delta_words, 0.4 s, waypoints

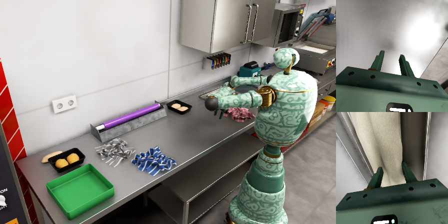R 523 1066 2291, -39 82 43, 55 57 -61, 51. L 400 1017 1813, -11 99 13, 66 17 -73, 41. Base. Camera 1105, 1 48 88, 100 -3 0

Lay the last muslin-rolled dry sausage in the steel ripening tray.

R left 2 up 5 away 2 open 17 L right 0 B500500500
